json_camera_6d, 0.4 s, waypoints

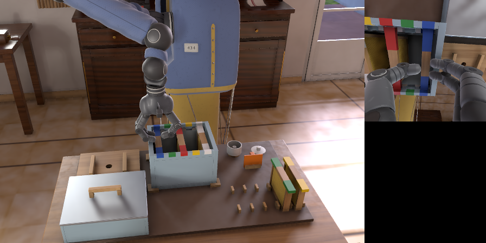R -84 58 1284, 1 86 52, -99 7 -10, 18, tips 0 -21 158, 15 20 161, -15 20 161. Base. Camera 893, -1 -85 -53
{"arm": {"position": [-0.084, 0.058, 1.284], "rotation": [0.121, 0.514, -0.849, -0.993, 0.069, -0.099], "gripper": 0.018, "thumb": [0.000, -0.021, 0.158], "index": [0.015, 0.020, 0.161], "middle": [-0.015, 0.020, 0.161]}, "base": [0.000, 0.000, 0.000]}

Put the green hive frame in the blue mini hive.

{"arm": {"position": [-0.036, 0.043, 1.258], "rotation": [0.119, 0.400, -0.909, -0.993, 0.069, -0.099], "gripper": 0.020, "thumb": [0.000, -0.022, 0.159], "index": [0.015, 0.020, 0.161], "middle": [-0.015, 0.020, 0.161]}, "base": [0.000, 0.000, 0.000]}
